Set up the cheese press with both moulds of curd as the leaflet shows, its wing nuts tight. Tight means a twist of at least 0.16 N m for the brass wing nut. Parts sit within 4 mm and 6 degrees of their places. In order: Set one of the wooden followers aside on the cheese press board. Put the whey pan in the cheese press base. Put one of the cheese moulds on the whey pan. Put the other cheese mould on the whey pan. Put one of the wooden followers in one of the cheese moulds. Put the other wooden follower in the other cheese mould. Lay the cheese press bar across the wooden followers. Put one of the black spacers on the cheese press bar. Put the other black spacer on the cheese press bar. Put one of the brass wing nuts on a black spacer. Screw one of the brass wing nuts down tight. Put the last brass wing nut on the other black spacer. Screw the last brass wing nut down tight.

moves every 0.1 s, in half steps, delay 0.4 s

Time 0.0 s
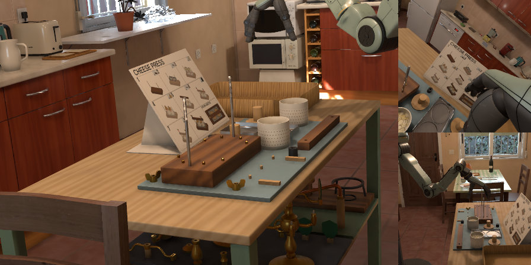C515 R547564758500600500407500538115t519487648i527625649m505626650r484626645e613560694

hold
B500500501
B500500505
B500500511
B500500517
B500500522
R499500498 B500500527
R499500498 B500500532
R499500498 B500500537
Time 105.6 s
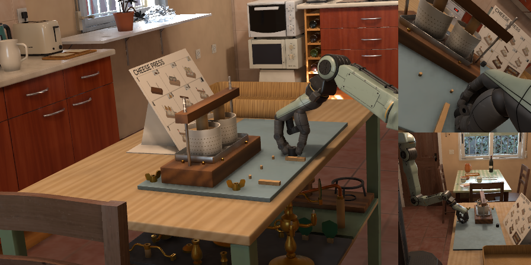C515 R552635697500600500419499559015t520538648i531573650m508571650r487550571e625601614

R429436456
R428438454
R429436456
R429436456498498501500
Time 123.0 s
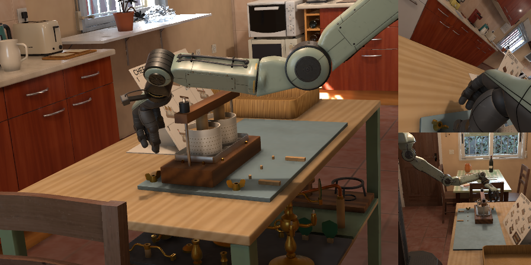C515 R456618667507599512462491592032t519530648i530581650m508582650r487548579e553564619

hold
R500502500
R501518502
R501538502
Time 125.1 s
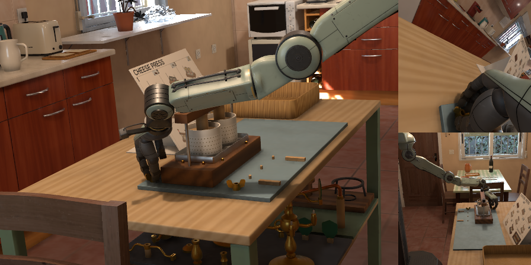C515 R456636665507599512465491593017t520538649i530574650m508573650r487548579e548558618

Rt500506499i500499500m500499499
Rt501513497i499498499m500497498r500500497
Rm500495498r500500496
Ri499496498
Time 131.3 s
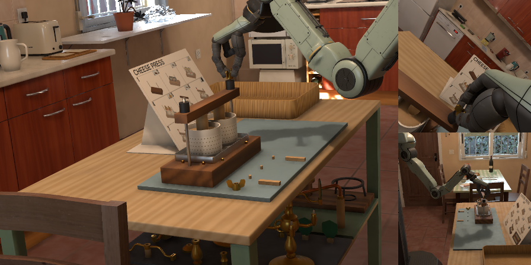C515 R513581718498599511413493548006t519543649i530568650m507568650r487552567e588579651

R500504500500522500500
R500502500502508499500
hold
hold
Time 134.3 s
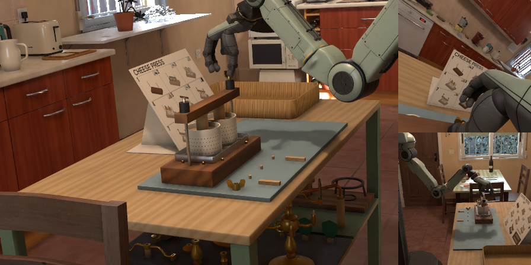C515 R506579719491599512433485573045t519524649i530588650m509588650r487549579e584580647

R540500518501490502500t498504499
R547500502500490500500t496502500
R541502480500490500500t495499500
R528504462500490500500t495496501
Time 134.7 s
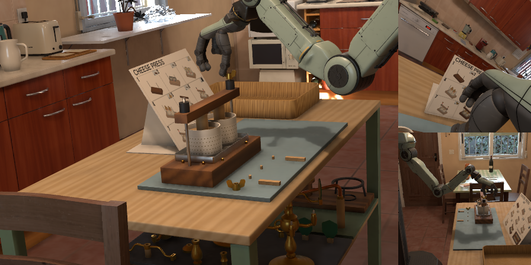C515 R502579726488599512428483567047t522522649i530588650m509588650r487549579e584577652

R506504452499488498500t497494501
R483502454499488499500t499494501
R462502466500490500500t502495501
R454502484500490500500t504496500
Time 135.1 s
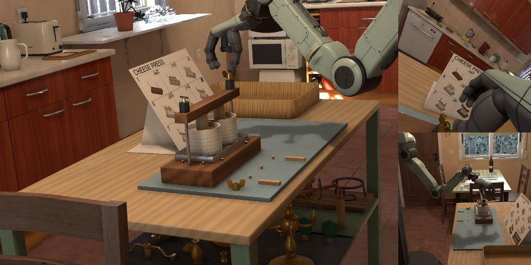C515 R510578727486598511424482562038t520530648i530588650m509588650r487549579e589579653

R456500507500490500500t505499500
R466500528500490500500t505502500
R483500539500490500500t503505500
R506500543500490500500t501507500
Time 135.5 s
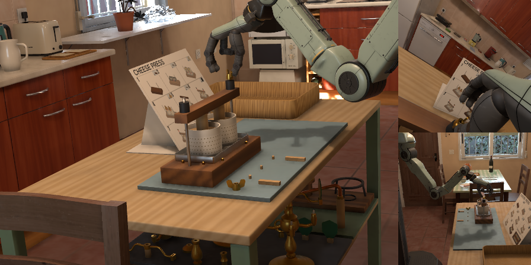C515 R507579718485598510419482556046t515523649i530588650m509588650r487549579e589581650

R526500536500490503500t499507499
R541500522500492503500t497506499
R547502502500490500500t495502499
R545502482502490499500t493498500
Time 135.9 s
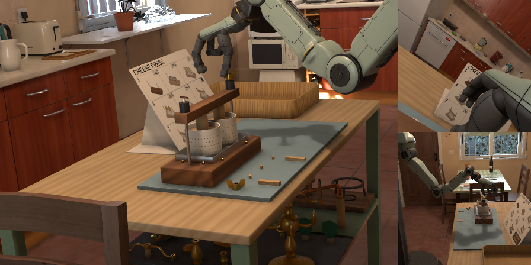C515 R500579722486599508414483549050t522519649i530588650m509588650r487549579e585576654

R529504464500490500500t494494501
R509504452500490500500t497493501
R484502455500490500500t499493501
R464500465499488499500t502495501
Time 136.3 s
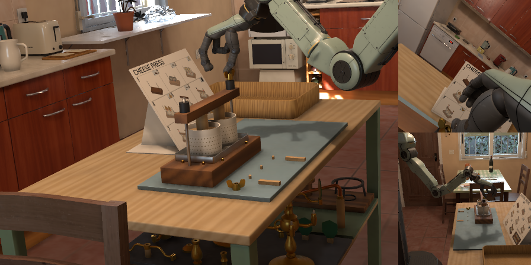C515 R506579726484598507411482542038t523531648i530588650m509588650r487549579e589576658

R454502484499488499500
R454500506500490500500t505501500
R467500526499490501500t505504500
R483500539499490501500t503506499
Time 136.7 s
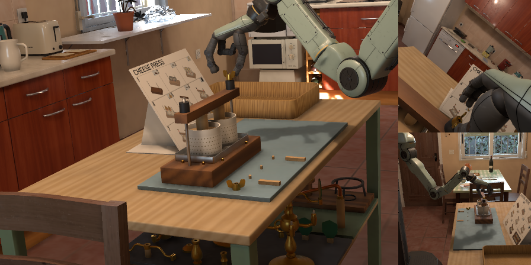C515 R509579718483598507408482536044t515524648i530588650m509588650r487549579e591580654

R506500543501490502500t501506499
R526500538501492502500t498505499
R541500522501492502500t496504500
R548502503500490500500t494501500
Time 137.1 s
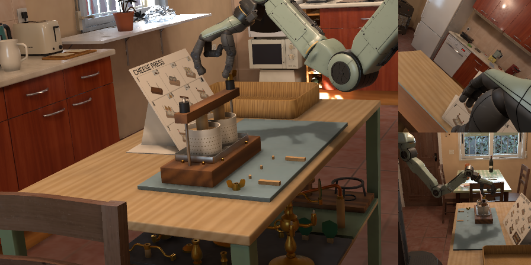C515 R500579718484599504405483528050t520519649i530588650m509588650r487549579e586575657

R544504480500488500500t493497500
R532504464500488500500t495493501
R507504454499490498500t498493501
R483500454499490499500t501494501
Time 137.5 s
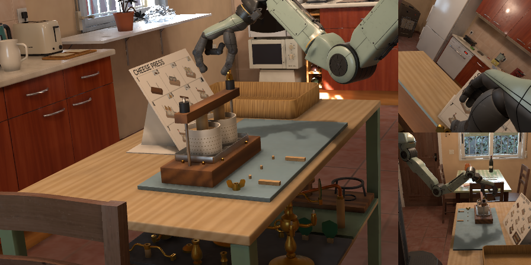C515 R503579724483598504404482521040t524529648i530588650m509588650r487549579e588572662

R464500465500490500500t503496501
R456502483500490500500t505499500
R457502506500490500500t505502500
R466500528500490500500t504505500
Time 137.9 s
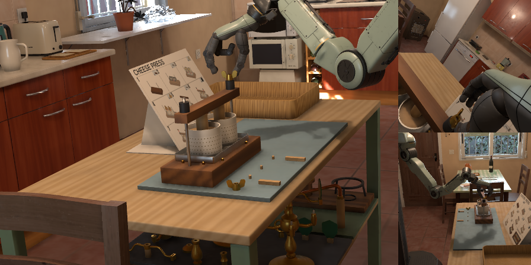C515 R510579718482598502402482513043t515526648i530588650m509588650r487549579e591576660

R485500540500490500500t502506500
R507500544500490500500t499507499
R527500537500490503500
R542500524501490502500t494502499
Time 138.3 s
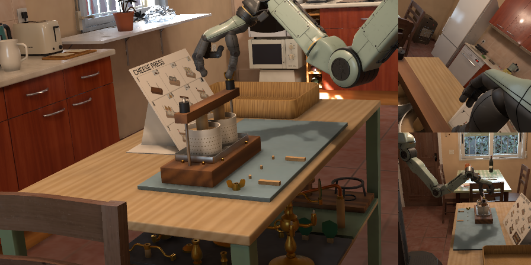C515 R501580714483599501402483505051t519518649i530588650m509588650r487549579e587573660

R548502503500490500500
R544504480500490500500t495495500
R528502462500490500500t498494501
R509500452500490500500t500494501
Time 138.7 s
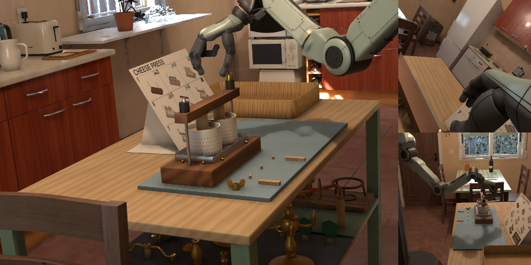C515 R501580722483598499402483498041t525528648i530588650m509588650r487549579e586567666

R494500460499490499500t502495501
R486502472499490499500
Rt504500501
R497500497499498499500t504502500
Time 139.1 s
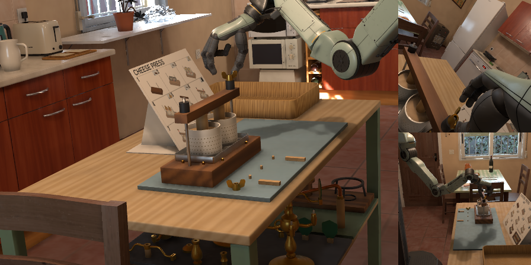C515 R509580719482598498402482490042t516527648i530588650m509588650r487549579e590571665

R508502509501500492500t504503500
R514506519504500483500t503504500
R514512525504500478500t501503500
R511516525503500479500t499501500
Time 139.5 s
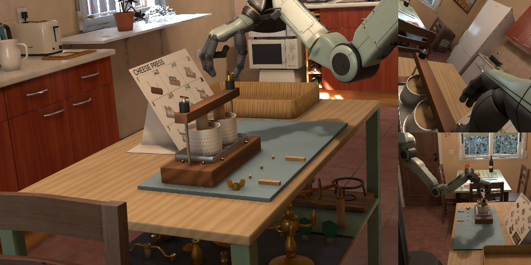C515 R508580713483599497403483484049t517520649i530588650m509588650r487549579e589572663

R509512516502500487500
Rt499500500
hold
hold
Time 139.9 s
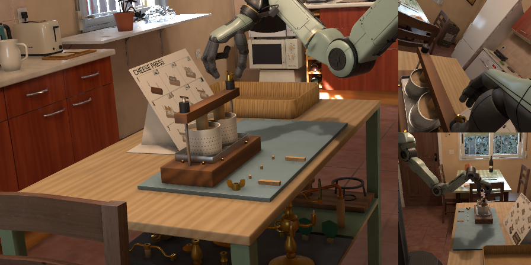C515 R511582716494600499402494483045t521524649i530588650m509588650r487549579e587568666

Rt500502500i500499500m500498500
Rt500506500i500495500m500495500
Rm500495500
Rt500505500i500495500m500495500
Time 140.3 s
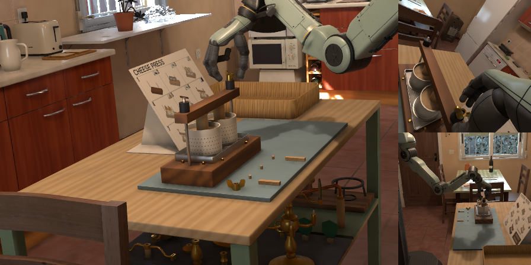C515 R512583718500600500401499483045t520524649i530588650m509588650r487549579e586566667

Rt500505500i500495500m500495500
Rt500505500i500495500m500495500
Rt500505500i500495500m500495500
Rt500505500i500495500m500495500
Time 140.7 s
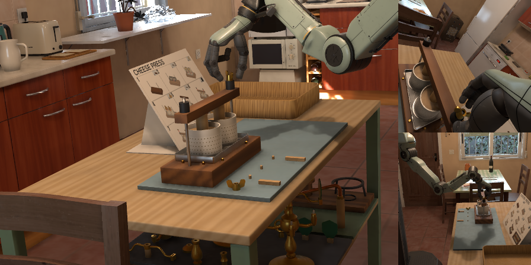C515 R512583718500600500401499483036t520529649i530584650m509584650r487549579e586566667

Rt500505500i500495500m500494500
Rt500505500i500495500m500494500
Rt500505500i500495500m500494500
Rt499500500i500495500m500494500
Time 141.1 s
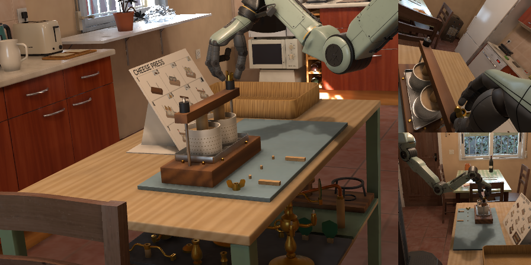C515 R512583718499600500401499483024t520534649i530578650m509577650r487549579e586567667

Ri500495500m500497500
Ri500495500m500500499
hold
Rt501514496i499495498m499493497r500500499
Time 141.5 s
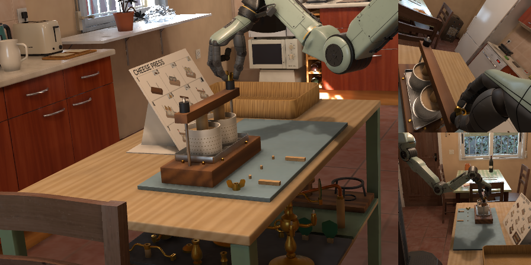C515 R512583718499600500401499483012t520539649i530571650m509570650r487549579e586567667

Rt502524492i498491496m499488495r500500496
Rt502521493m499489496
Rt502523492i498490496m499488495r500500496
Rr500500497
